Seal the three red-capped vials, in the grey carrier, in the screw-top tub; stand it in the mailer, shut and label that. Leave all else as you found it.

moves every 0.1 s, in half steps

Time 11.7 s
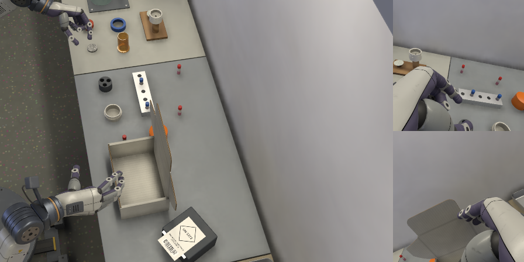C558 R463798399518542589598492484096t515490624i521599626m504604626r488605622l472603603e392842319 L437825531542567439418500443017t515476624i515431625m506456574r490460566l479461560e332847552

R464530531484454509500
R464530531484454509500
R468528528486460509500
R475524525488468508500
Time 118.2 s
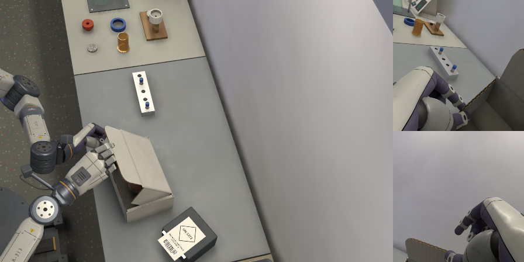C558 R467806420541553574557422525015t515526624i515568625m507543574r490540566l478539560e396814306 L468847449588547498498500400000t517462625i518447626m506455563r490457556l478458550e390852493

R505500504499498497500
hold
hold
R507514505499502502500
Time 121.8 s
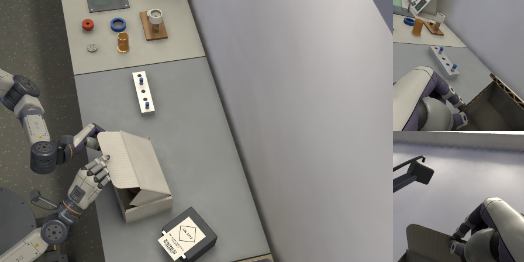C558 R465822420559514580515401506000t516542623i516554625m507543564r490541557l478541552e372862335 L468847449588548498497500400000t516462625i518448626m506455563r490457556l478458550e390852493

R499540497511502476500i504480491m500501499r500501499l500501499
R502532501e479526554
R504522501501500496500e492510525
R506512502m500501500r500501499
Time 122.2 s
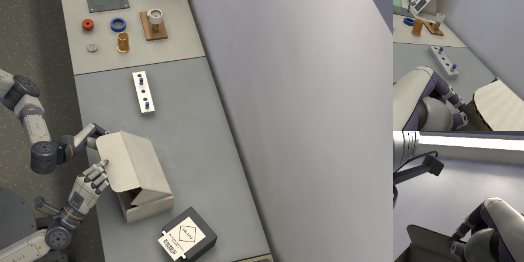C558 R465827420560506580506400503000t515541624i516553625m507544563r490542557l478541551e365868346 L468847449588548498497500400000t516462625i518448626m506455563r490457556l478458550e390852493

R506506502
hold
hold
hold
Lt501491497i500507497e503496508
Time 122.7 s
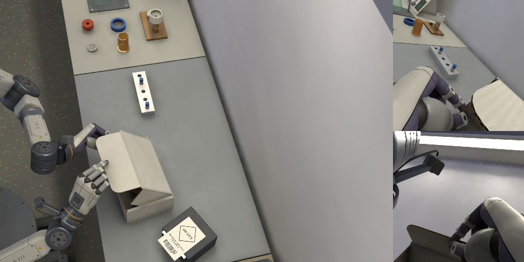C558 R465827420560506580506400503000t515541624i516553625m507545563r490542556l478541551e365868346 L468847449588548498497500400000t516462625i518448626m506455563r490457556l478458550e390852493

L499498504t500501500i500501500
Lt500502500i500498500e509490514
L499498504t500503500i500496500
L499498504t500508499i499487499m500501503r500501502l500501501e508490512
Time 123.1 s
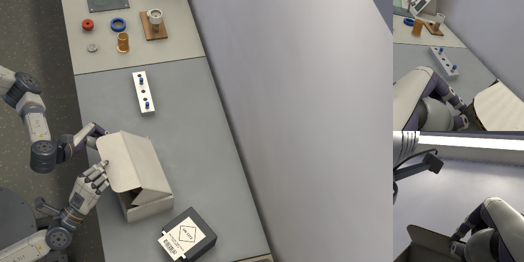C558 R465827420560506580506400503000t515541624i516553625m507545563r490542556l478541551e365869346 L468847449588548498497500400001t516467625i518448626m506455563r490457556l478458550e392850494

Lt500509499i498483499m500501506r500503503l501502505
L499500502t499508499i498487499r500501505l500501504
L496500500t499501500i498496500m500502505r500501503l501502504
L483498493t499497500i499501500m500500505r500499505l501501504
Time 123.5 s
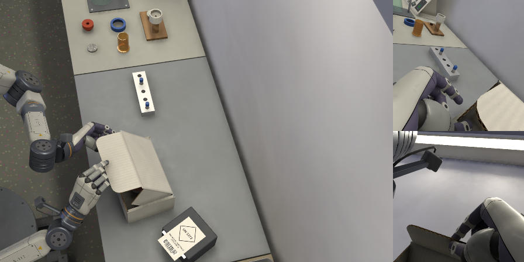C558 R465828420560506580506400503000t515541624i516553625m507545563r490542556l478541551e365868346 L467847450588548498497500400014t515474624i515433626m506457570r490459560l478461555e392850495

L470496488m500500505r500501505l501501504e478522485
L454494486498502499500r500501505e458542475
L446494494497506503500e442552478
L454500529490518509500l500500501e436548520
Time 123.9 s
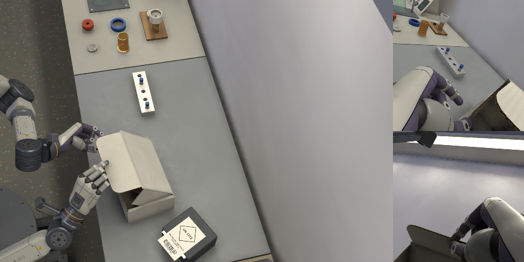C558 R465828420560506580506400503000t515541624i516553625m507545563r490542556l478541551e365869346 L457846448587550493493498400010t515471624i515435625m506457574r490460566l479461559e385857492

L471506564483530517500
L486508580479538522500
L500504571476540523500
L511502554476542523500e470492583
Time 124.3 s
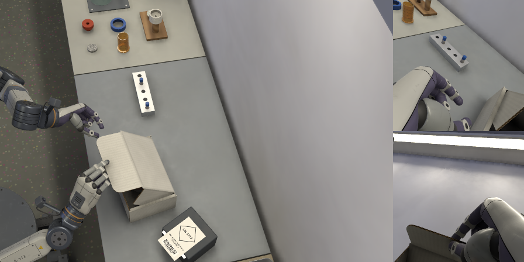C558 R465827420560506580507400503000t515541624i516553625m507545563r490542556l478541551e366868346 L455847461572558463469480407010t515471624i515435625m506457574r490460566l479461559e373862508

L522500543476544523500
L527500536476542523500
L526500534479540522500
L521500528482534519500
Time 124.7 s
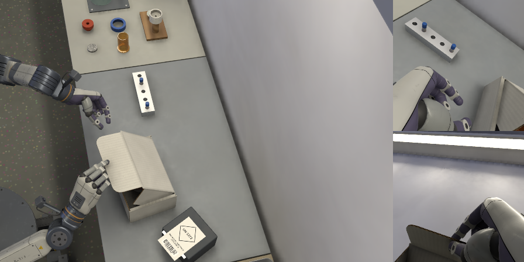C558 R465827420560506580507400503000t515541624i516553625m507545563r490542556l478541551e366868346 L459847468548560436449460424010t515471624i515435625m506457574r490460566l479461559e371858521

L516500519486526514500
L509500510491514507500
hold
hold
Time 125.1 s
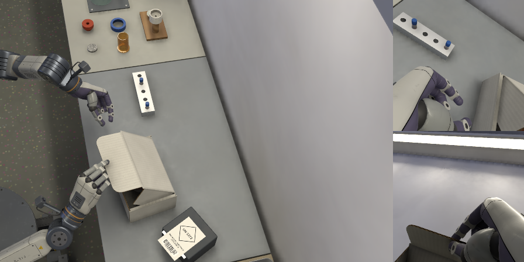C558 R465827420560506580507400503000t515541624i516553625m507545563r490542556l478541551e366868346 L460847469539558429444454431010t515471624i515435625m506457574r490460566l479461559e371857524

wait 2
Lt500504501i500495502m500500505r500500501
Lt500517502i500485502m499498520r500502511l501501504
Lt500531501i500469500m498478542r498488541l501499526
Lt500535498i504468498m496445545r497454554l497476546
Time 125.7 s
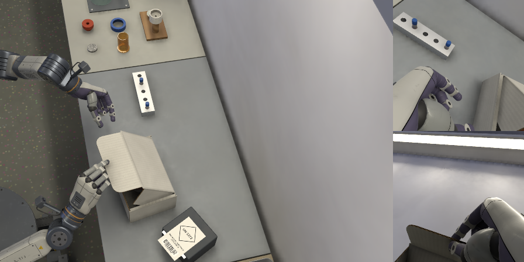C558 R465827420560506580507400503000t515541624i516553625m507545563r490542556l478541551e366868346 L460847469540558429444454431034t515486627i515419627m505455596r490462581l480463567e371857524

Lt500526496i503479497m498446530r496436542l491443540
Li505488498m500463510r499445515l492438517
Lm501481500l497460499
Lr501489498l500482494
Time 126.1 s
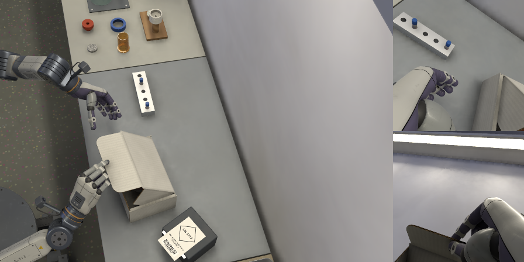C558 R465827420560506580507400503000t515541624i516553625m507545563r490542556l478541551e366868346 L460847469540558429444454431096t515512623i520395624m504400626r487397622l472402605e371857524

hold
Lr500498500
hold
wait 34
L509488510497504501500
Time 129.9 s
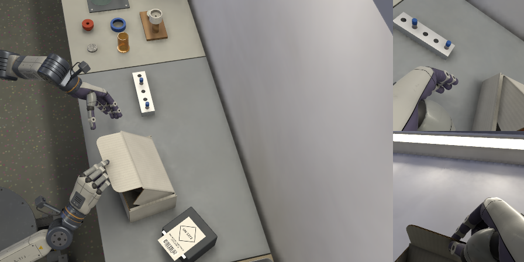C558 R465827420560506580507400503000t515541624i516553625m507545563r490542556l478541551e366868346 L460847469540558429444454431096t515512623i521394624m504394625r487393622l472396603e371857524

L522472521497508503500
L542456529493514506500
L560452528491518507500e555454513
L580464503488520508500e567452494
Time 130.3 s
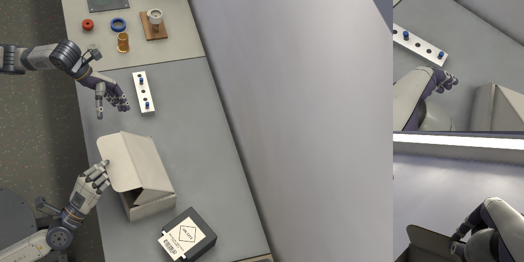C558 R465827420560506580507400503000t515541624i516553625m507545563r490542556l478541551e366868346 L467839474531556423440449438096t515512623i521394624m504394625r487393622l472396603e378850526

L595482477487520506500
L600496457489520506500
L597502450489520506500e572438470
L592508439489520506500e571424478
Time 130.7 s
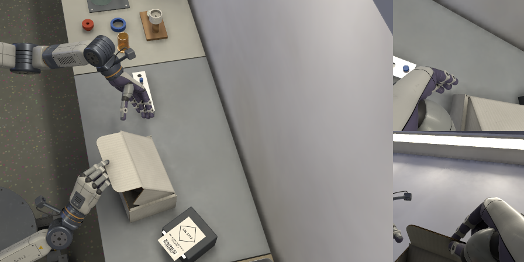C558 R465827420560506580507400503000t515541624i516553625m507545563r490542556l478541551e366868346 L486837466516550415435441453096t515512623i521394624m504394625r487393622l472396603e394839520

L587514437489520506500e565430461
L577520429489520506500
L565524420491518507500
L546528421494514504500
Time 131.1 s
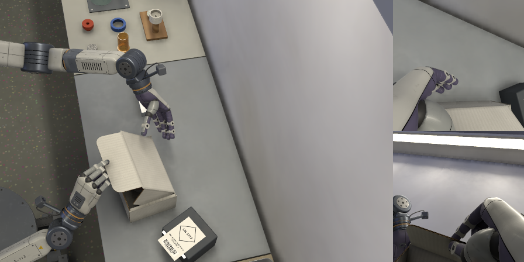C558 R465827420560506580507400503000t515541624i516553625m507545563r490542556l478541551e366868346 L500839454502544410432435466096t515512623i521394624m504394625r487393622l472396603e407826508

L527526431495508502500e525466452
L511526444e514478480
L499520452e505492493
L490516466499500502500e500504500
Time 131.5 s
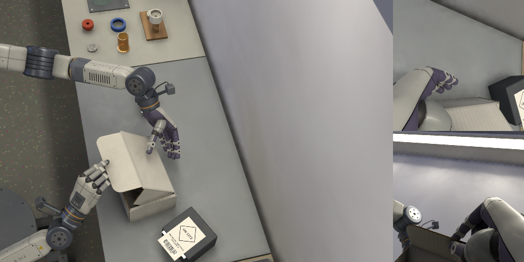C558 R465827420560506580507400503000t515541624i516553625m507545563r490542556l478541551e366868346 L505844441496541409432432472096t515512623i521394624m504394625r487393622l472396603e410821501

L486506480499500504500e498504506
L490502492e497502507
hold
hold
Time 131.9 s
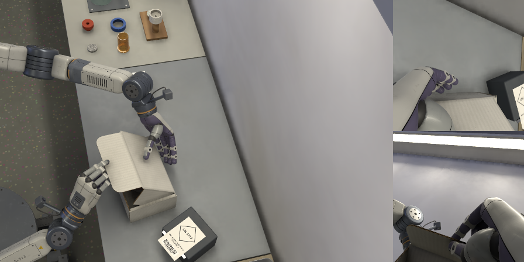C558 R465827420560506580507400503000t515541624i516553625m507545563r490542556l478541551e366868346 L503845437496541409433431472096t515512623i521394624m504394625r487393622l472396603e410822502

hold
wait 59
R503510499500506500500t501512495i503483493r499501500 L498500499499500502500
R503518499498514499500t501510496i503485494 L499500497499498504500
R504524501498518499500t500508497i502487495 L499500497
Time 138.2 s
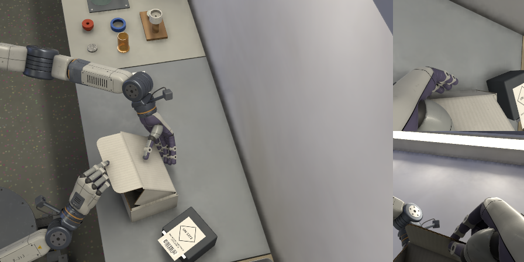C558 R465829420562506578507400502000t515540624i518553625m507545563r490543556l478541551e364869348 L502845437496540409433431473096t515512623i521394624m504394625r487393622l472396603e410822502

R505526504498518499500i500488495 L499500497499500502500
R509530505498518499500t499508497i500489495
R512532509498518499500t500507498i501490496 Ll499500500
R513530510498518499500i501491497 L499500497500500500500
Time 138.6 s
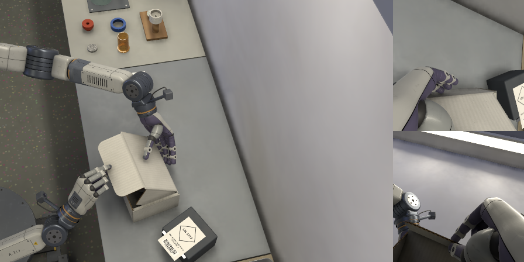C558 R467834420573506568506400503000t514538624i517551625m507545563r489543556l478541551e358872357 L502845437495540408434430473096t515512623i521394624m504394625r487393622l473395602e410822502

R515528510500518500500i501493497
R515526510499518502500t502509497 L497502497500498500500l498501501
R515524510497518501500i501494498 L497502497500498500500
R512516507497512501500t503510497
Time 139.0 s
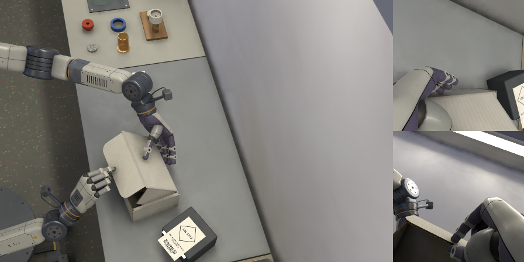C558 R469839421580506559506400502000t513535625i517552625m507545563r489543556l478541551e355874367 L502845437496541409433431472096t515512623i521394624m504394625r487393622l473394601e410822502

Ll498502501
Ll498503502
R504504501
Ll498504502
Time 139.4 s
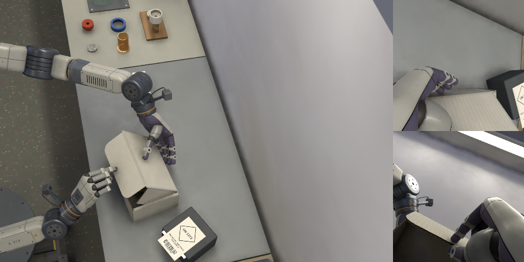C558 R470840422582506557506400503000t514535625i517552625m507545563r489543556l478541551e354874369 L502845437496541409433431472096t515512623i521394624m504394625r487393622l472394601e410822502

Ll498503502
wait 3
Ll498503502
hold
Rt504511497i501494498 Lt500499500
Ll498503502
hold
hold
Lt500501500
hold
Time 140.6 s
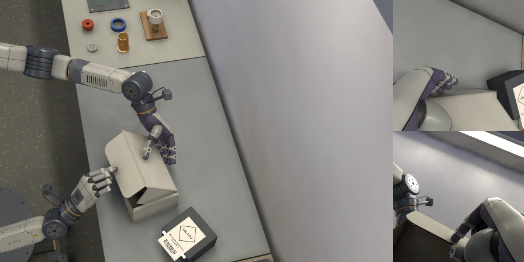C558 R470840422582507557506400503000t514535625i517553625m507545563r489543556l478541551e354874369 L502845437496541409433431472096t516513622i521394624m504394625r487393622l472396602e410822502

hold
hold
hold
Rt505512497
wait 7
Ll499503501
hold
Ll499502501
Ll499502501
Lt499499500
hold
hold
hold
Lt498498500l499502501
hold
Lt498498500
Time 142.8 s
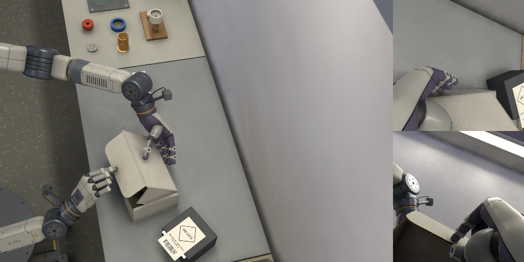C558 R470840422582507557506400503000t515536625i516553625m507545563r489543556l478541551e354874369 L502845436496540409434431472096t516511623i521394624m504394625r487393622l472397602e410822502

Rt505512496i500495498 Lt498496501l499503501
Lt498495501l499504502
Ll499504502
Ll499504502
R504502501t504509497i501496498 Ll499507504
R510506502497500507500t501503499i500498499
R516512502494498515500t500499500i500501500 L498502499500500500500l498508504
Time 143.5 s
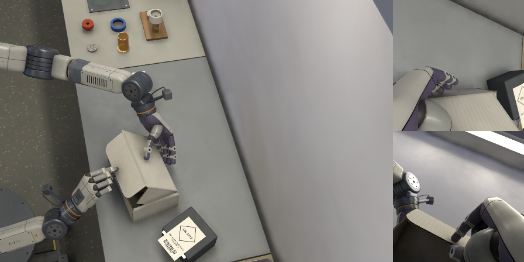C558 R471841422581510557509400504001t515534625i516554625m507545563r489543556l478541551e355874368 L502845437496540409433431472096t516508623i521394624m504394625r487393622l472399604e410822502

R518520505t500497500i499503500 L497502497503500497500l499510504
R514528503t500497499i499505500 L496504494507502494500
R511526504t501489499i499515500m500498503r500498503l500499501
R509518504499500502500t501490499i499516499m500499503r500499503l501498505 Ll499506502
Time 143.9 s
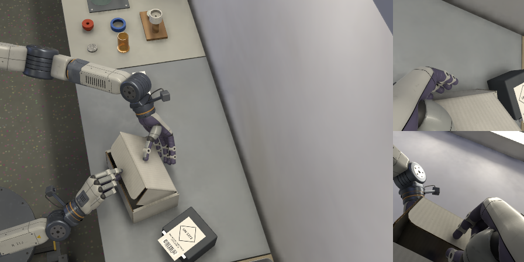C558 R473846422581513558512401506011t515527625i516563625m507544564r490542557l478541552e356874367 L502845437496543410431433471096t517508623i521394624m504394625r487393622l471404606e409823503

R507510503499500504500t500494500i499516500m499499507r500498506l501499504 Lt496498500l500506502
R507506503496500509500i499511500m499500506r500500504l501499503
R506498502493500519500t500501500m500500506l500500502 Ll500505502
R504492501487500527500i500503500m500500505r500500502
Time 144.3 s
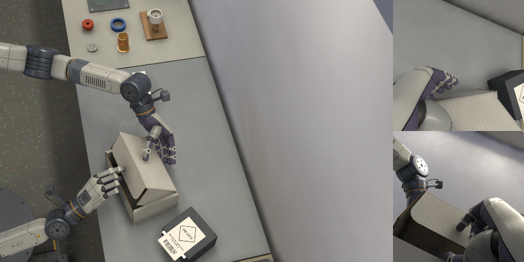C558 R474847423579523557522403509021t515524624i515575625m506544572r490541562l478540556e358874363 L502845437496543410431433471096t517508623i521394624m504394625r487393622l471405607e409823503

R500488500485500533500i500500501m500500503r500500502l500500502 Lt495498500l500504501
R500490500486500531500i500499501r500500502 Ll501504501
R500494500491500522500i500498501r500500502l501500502 Ll502504501
hold
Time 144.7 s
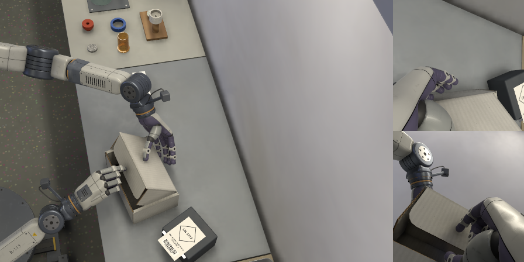C558 R473846422573541554539409517019t515524624i515574625m506543574r490541565l478539558e366867344 L502845436496543410431433471096t516508623i521394624m504394625r487393622l472406606e409823503

Ri500497500 Ll502504501
Ri500496500r500499501l500500501 Ll502504501
Ri500496500 Ll502503501
Ri500496500 Ll502503501
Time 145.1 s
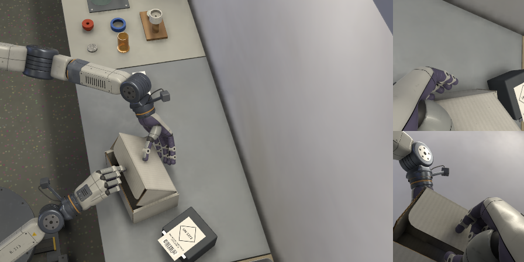C558 R473846422573541554539409517018t515524624i515571626m506543574r490540566l478539560e366867343 L502845436496543410431433471096t515508623i521394624m504394625r487393622l475407607e409823503

Ri500496500
Ri500496500
Ll500502500
Ri500497500 Ll500501500
hold
Lt498499500l499500500
Ri500498499
hold
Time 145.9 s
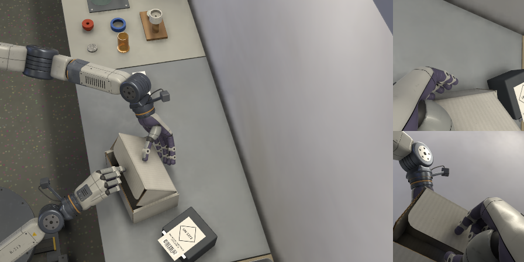C558 R473846422573541554539409517017t515524624i515568626m506543574r490540566l478539560e366867343 L501845436496543410431433471096t514507623i521394624m504394625r487393622l475406606e409823503

Lt499499500
Ll499501501
hold
Ri501500500 Ll498501501
Lt500500501
Ri500501500 Ll498501500
hold
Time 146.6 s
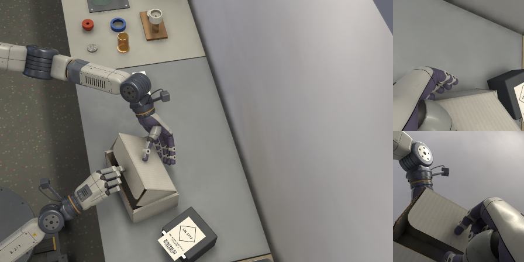C558 R473846422573541554539409517016t515524624i516568625m506544574r490540566l478539560e366867343 L501845436496543410431433471096t515507624i521394624m504394625r487393622l474406606e409823503

Ll499500500
Ri499501501 Lt500501499
Ri499502501 Ll499500500
hold
Lt499500500
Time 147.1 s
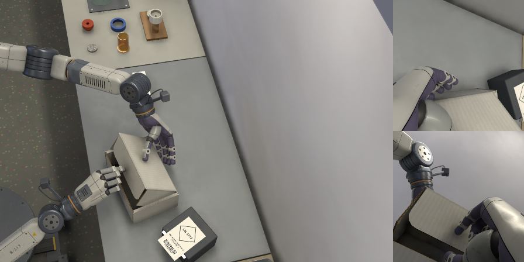C558 R473846422573541554539409517017t515524624i515568625m506544574r490540566l478539560e366867343 L501845436496543410431433471096t516507623i521394624m504394625r487393622l474405606e409823503

hold
Ri500502500
Lt499499500
hold
R502498501497500507500i499502500
R501494503492500521500 Ll499501501
R502494501486498531500e585430408 L498502499501500498500
